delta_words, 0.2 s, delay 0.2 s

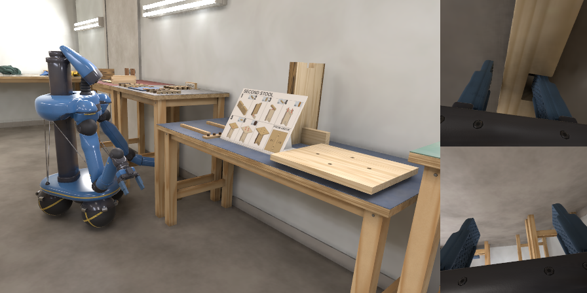R -434 674 1570, 52 74 -42, 61 2 80, 94. L -400 1043 2470, 0 100 0, 77 1 64, 51. Base. Camera 1089, 1 26 97, 100 -4 0

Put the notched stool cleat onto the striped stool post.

L down 1 close 48 B500500500
